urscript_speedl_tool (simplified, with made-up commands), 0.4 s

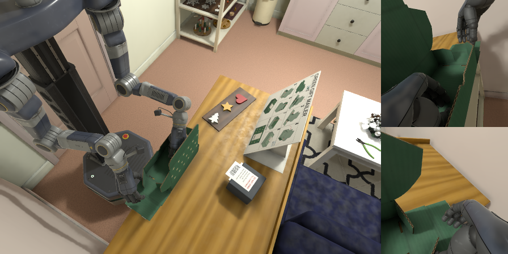R -169 881 269, 31 94 11, 13 7 -99, 57, tips 14 10 124, 21 83 125, 4 83 125, -12 84 122, -28 86 109. L -60 915 446, -26 95 -16, -16 12 98, 10, tips 17 -37 123, 21 -63 125, 5 -61 123, -11 -62 119, -27 -67 110. Base. Camera 933, 3 84 54, 100 -3 0

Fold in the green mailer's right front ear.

right: speedl(in_tool([0.101, -0.072, 0.038, 0.00, 0.00, 0.00]), a=5)
right: rq_move(104)
right: set_thumb([0.000, 0.000, 0.000])
right: set_index([0.000, 0.000, 0.000])
right: set_middle([0.000, 0.000, 0.000])
right: set_ring([0.000, 0.000, 0.000])
right: set_little([0.000, 0.000, 0.000])
left: speedl(in_tool([-0.001, 0.000, 0.000, 0.00, 0.00, 0.00]), a=5)
left: rq_move(209)
left: set_thumb([0.000, 0.000, 0.000])
left: set_index([0.000, 0.000, 0.000])
left: set_middle([0.000, 0.000, 0.000])
left: set_ring([0.000, 0.000, 0.000])
left: set_little([0.000, 0.000, 0.000])
set_base([0.000, 0.000, 0.000])
